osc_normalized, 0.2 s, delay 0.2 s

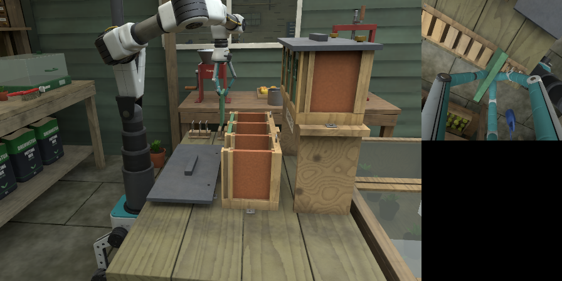R 441 -16 209, 0 0 -100, -100 3 0, 6, tips 0 -14 199, 5 5 197, -5 5 197. Base. Camera 525 -1364 500, -10 93 -36, 100 9 -2

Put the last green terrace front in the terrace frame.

[0.023, -0.250, 0.151, -0.007, -0.001, 0.000, 0.89, 0.000, 0.000, 0.000, -0.048, 0.029, -0.018, 0.051, 0.030, -0.017, 0.000, 0.000, 0.000]
